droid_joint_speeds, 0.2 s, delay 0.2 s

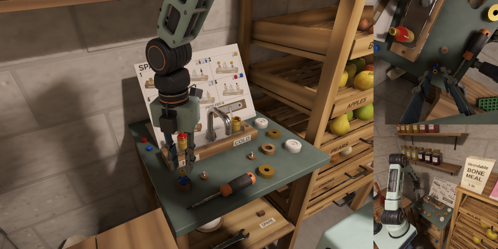R joints -32 33 -4 113 5 33 72, 423 217 89, 1 1 -100, -73 -68 -1, 30. Torso joints 403. Base. Camera 24 357 474, 78 -32 -54, -43 -90 -8

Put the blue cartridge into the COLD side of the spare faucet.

[0.01, 0.10, 0.01, -0.02, 0.01, -0.07, -0.02, 0.78, 0.000, 0.000, 0.000, 0.00]
